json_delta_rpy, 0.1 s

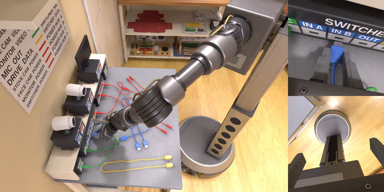R 293 -119 512, 0 0 -100, 0 -100 0, 110. L 431 691 32, 57 37 -73, 55 -84 0, 20. Base. Camera -53 916 924, 39 -50 -78, -80 -60 -1

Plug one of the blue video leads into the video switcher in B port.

{"left": {"position": {"x": 2.2, "y": 1.5, "z": 0.3}, "grip": 0.00}}
